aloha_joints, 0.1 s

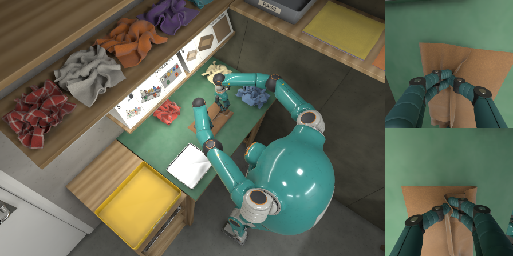R joints 71 51 -64 68 -93 93 30, 505 -285 30, -24 1 -97, -97 -1 24, 0, tips 0 -5 142, 12 6 145, -12 6 145. L joints 89 -2 -64 27 -96 87 44, 493 -100 30, -22 -9 -97, 98 -1 -22, 0, tips 0 4 143, 12 -2 144, -12 -6 145. Torso joints 478. Base. Camera 65 607 1422, 31 -41 -86, -78 -62 1
[1.548, -0.034, -1.119, 0.479, -1.674, 1.525, 0.772, 0.00, 0.000, 0.004, 0.143, 0.012, -0.002, 0.144, -0.012, -0.006, 0.145, 1.236, 0.885, -1.111, 1.188, -1.626, 1.620, 0.523, 0.00, 0.000, -0.005, 0.142, 0.012, 0.006, 0.145, -0.012, 0.006, 0.145, 0.478, 0.000, 0.000, 0.000]

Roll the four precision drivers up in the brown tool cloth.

[1.566, -0.074, -1.117, 0.391, -1.665, 1.544, 0.733, 0.00, 0.000, -0.009, 0.135, 0.012, 0.006, 0.140, -0.012, 0.007, 0.139, 1.235, 0.877, -1.119, 1.165, -1.614, 1.647, 0.511, 0.00, 0.000, 0.007, 0.135, 0.012, -0.006, 0.140, -0.012, -0.005, 0.140, 0.478, 0.000, 0.000, 0.000]
